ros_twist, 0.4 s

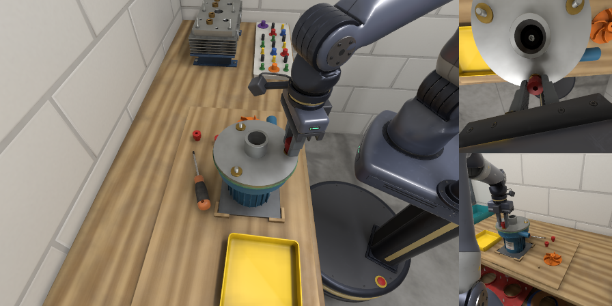R 327 350 212, 0 0 -100, 63 -78 0, 25. Base. Camera 262 693 596, 33 -52 -78, -85 -53 0

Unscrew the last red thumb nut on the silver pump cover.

twist: {linear: {x: 0.001, y: 0.000, z: 0.000}, angular: {x: 0.00, y: 0.02, z: -2.22}}
gripper: {position: 0.035}
cmd_vel: {linear: {x: 0.000, y: 0.000}, angular: {z: 0.000}}
